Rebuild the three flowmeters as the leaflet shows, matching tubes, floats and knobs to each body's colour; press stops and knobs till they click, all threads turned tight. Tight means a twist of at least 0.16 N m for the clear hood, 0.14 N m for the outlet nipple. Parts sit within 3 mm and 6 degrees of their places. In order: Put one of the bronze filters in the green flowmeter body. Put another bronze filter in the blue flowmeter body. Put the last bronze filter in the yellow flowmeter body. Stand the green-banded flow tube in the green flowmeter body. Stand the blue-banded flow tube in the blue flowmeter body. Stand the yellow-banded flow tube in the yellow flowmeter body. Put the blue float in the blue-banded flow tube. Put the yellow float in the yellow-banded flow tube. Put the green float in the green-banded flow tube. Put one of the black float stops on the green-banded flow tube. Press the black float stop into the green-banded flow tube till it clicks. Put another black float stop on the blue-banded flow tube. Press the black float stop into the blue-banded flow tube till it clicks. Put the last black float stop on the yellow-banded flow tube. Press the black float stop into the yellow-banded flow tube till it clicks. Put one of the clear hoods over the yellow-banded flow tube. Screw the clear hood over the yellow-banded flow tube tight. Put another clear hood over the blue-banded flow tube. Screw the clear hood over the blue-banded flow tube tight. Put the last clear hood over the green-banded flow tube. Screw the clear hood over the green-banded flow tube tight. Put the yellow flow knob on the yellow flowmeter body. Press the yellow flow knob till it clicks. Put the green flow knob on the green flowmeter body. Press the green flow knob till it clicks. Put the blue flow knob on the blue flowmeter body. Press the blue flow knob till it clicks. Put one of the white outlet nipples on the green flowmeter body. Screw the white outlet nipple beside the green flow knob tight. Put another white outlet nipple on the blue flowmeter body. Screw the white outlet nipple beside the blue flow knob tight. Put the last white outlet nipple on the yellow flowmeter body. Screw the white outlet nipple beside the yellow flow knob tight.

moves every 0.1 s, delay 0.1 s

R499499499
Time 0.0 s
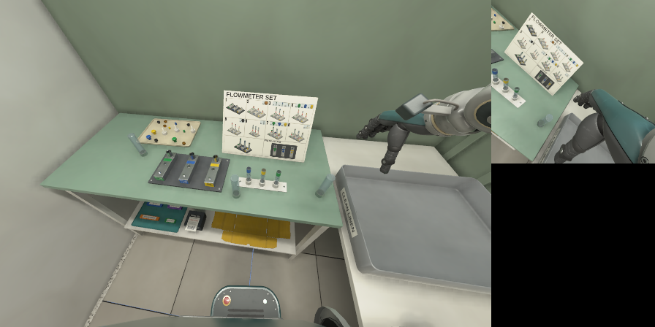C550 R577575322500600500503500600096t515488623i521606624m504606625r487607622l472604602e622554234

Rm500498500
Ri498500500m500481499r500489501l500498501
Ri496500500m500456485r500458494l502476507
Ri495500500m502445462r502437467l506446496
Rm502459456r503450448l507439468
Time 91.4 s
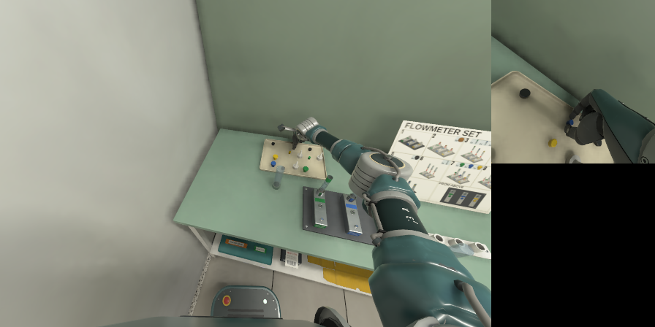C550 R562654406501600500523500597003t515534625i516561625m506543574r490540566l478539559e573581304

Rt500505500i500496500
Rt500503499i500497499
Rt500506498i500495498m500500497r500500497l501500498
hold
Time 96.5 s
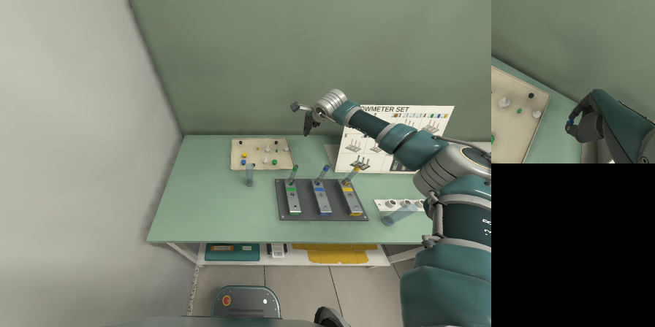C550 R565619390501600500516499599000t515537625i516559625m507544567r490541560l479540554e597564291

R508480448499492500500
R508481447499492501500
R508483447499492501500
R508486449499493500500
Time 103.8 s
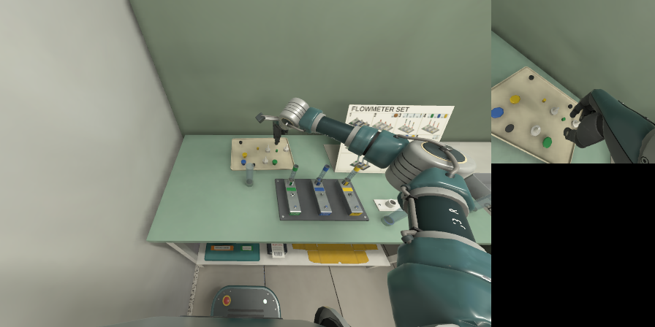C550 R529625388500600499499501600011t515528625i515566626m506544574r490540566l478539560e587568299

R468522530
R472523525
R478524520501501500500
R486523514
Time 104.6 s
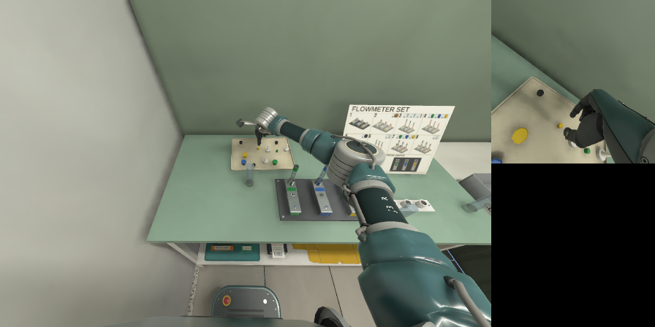C550 R514643403500600500501500600011t515528625i515566626m506544574r490540566l478539560e560577310

hold
hold
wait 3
R499503499
R499508499
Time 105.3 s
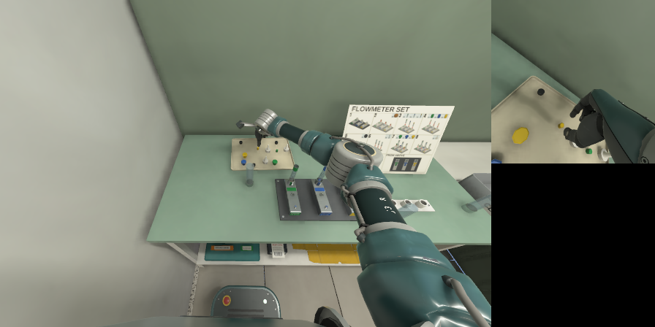C550 R514644403500600500501500600011t515528625i515566626m506544574r490540566l478539560e559577310

R499514499
R499517499
R498517498
R498514499t500505500i500496500
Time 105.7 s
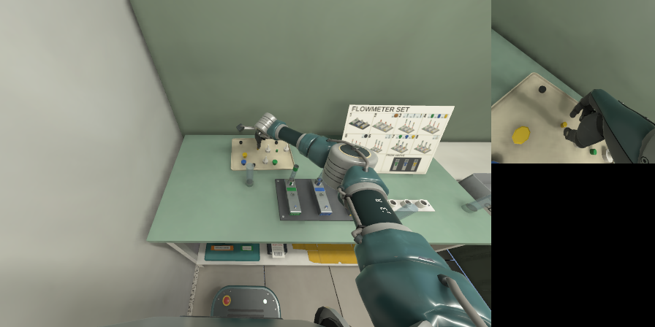C550 R514649403500600500501500600011t515528625i515566626m506544574r490540566l478539560e558580310

R499509499t500507500i500494500
R500506499i500494500
R499503498t501506500i501494500
Rt501506500i501494500
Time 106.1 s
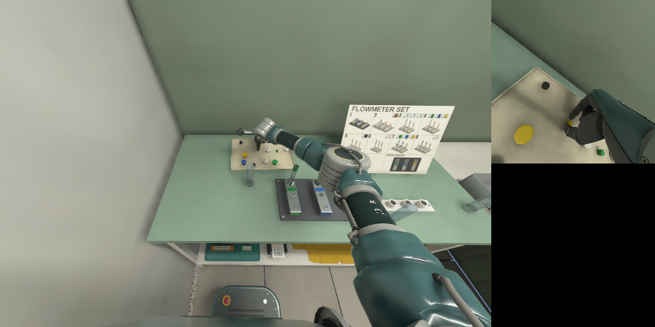C550 R514654404500600500501500600003t515534625i515561626m506543574r490540566l478539560e556582310

Rt500502499i500496499
Rt500505498i501494498m500500499r500500499l501500499
Rt500507497i501493497m500500497r500500497l501500497
Rt501509498
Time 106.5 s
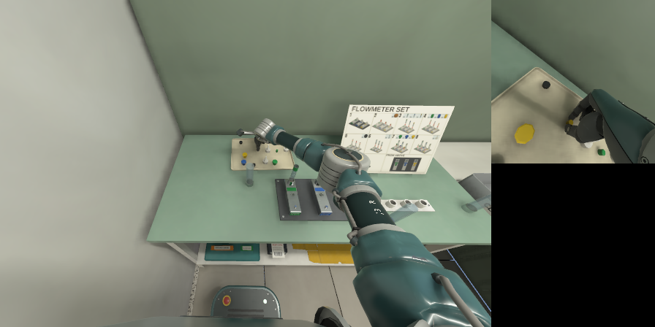C550 R514654403500600500501500600001t515535625i516558626m506544574r490540566l479539559e556582310

Rt501508498m500500497r500500497l500500497
Ri501493498m500500497r500500497
R500498499
R500493499m500500497r499501498l500501498
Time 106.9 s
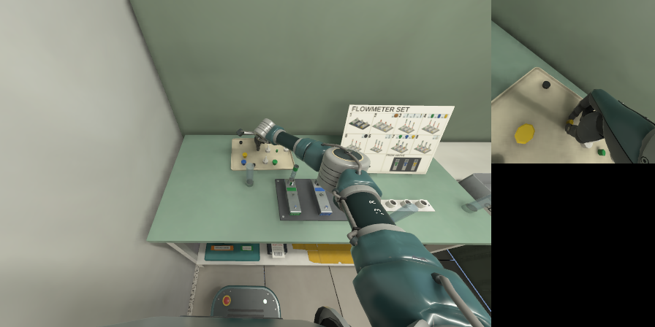C550 R514654403500600500501500600000t515536625i516558626m506544570r491540562l479539556e556582310

R500486498
R504477495
R511470491m500500499r500501499l500501499
R521465484
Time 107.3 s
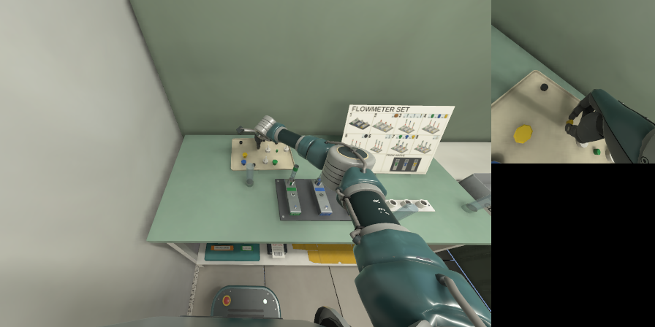C550 R515649403500600500501500600000t515536625i516558626m507544567r490541560l478540554e559580310

R530465477
R537467473
R539471472
R540473471
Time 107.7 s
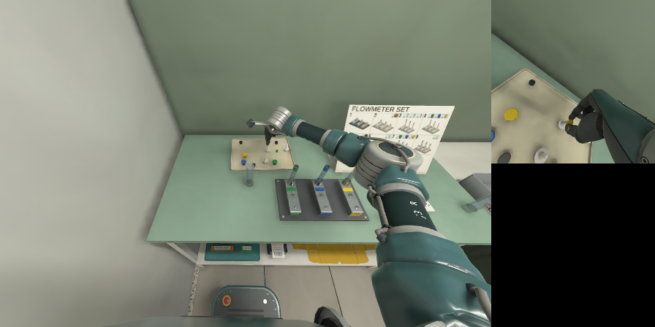C550 R526635395500600501501499600000t515536625i516558626m507544567r490541559l478541553e576573305

R541475470
R542476470
R542478469
R542478469
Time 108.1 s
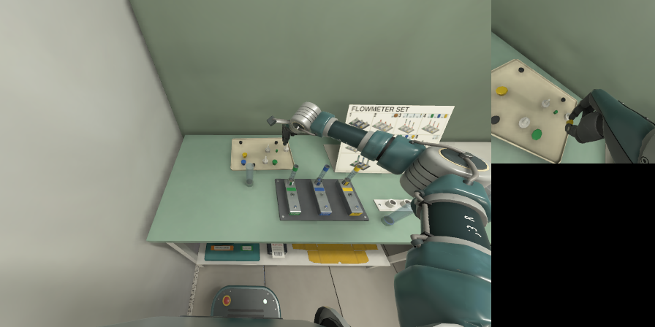C550 R543625384500600501502499600000t515536625i516558626m507544567r490541559l478541553e594567293

R543479470
R543479470
R542480470
R542480469
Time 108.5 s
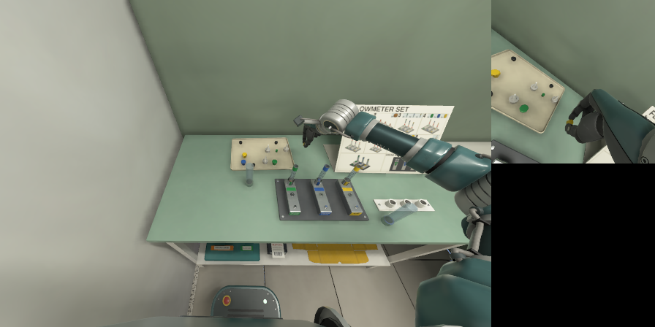C550 R561616371500600501502499600000t515536625i516558626m507544567r490541559l478541553e608563278

R543481469
R544482469
R544484469
R542487470
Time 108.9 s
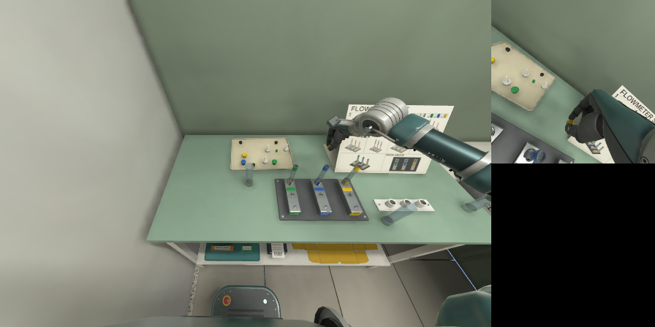C550 R579609359500600500501500600000t515536625i516558626m507544567r490541559l478541553e617559261

R540491471
R535498475
R529505479
R518513486
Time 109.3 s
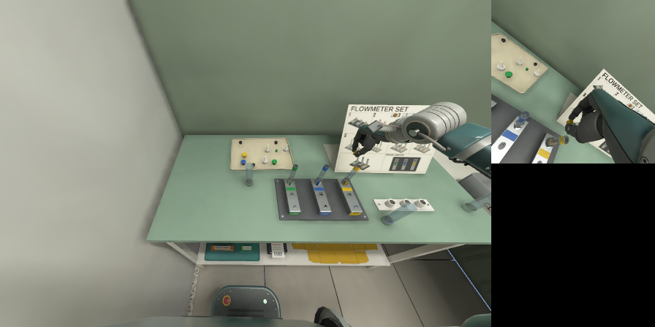C550 R596605348500600500501500600000t515536625i516558626m507544567r490541559l478541553e621557245

R509517492
R502515497
R500510499
R499504499
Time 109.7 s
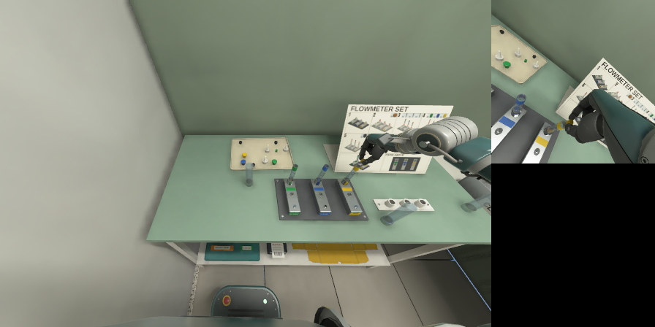C550 R601611344500600500501500600000t515536625i516558626m507544567r490541559l478541553e621557240

hold
hold
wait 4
R498500499
R498501499
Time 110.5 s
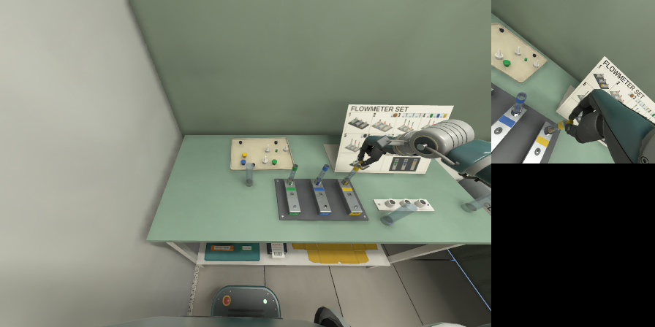C550 R601612344500600500501500600000t515536625i516558626m507544567r490541559l478541553e621558240

R499503500
R499504500
R499504500
hold
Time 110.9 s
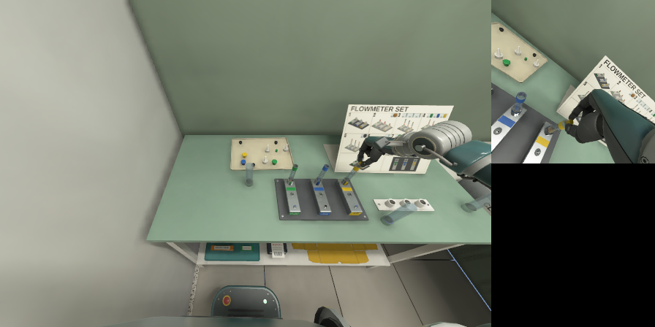C550 R601614344500600500501500600000t515536625i516558626m507544567r490541559l478541553e621558240

R499502499
R499503499
R499504499
R498504499
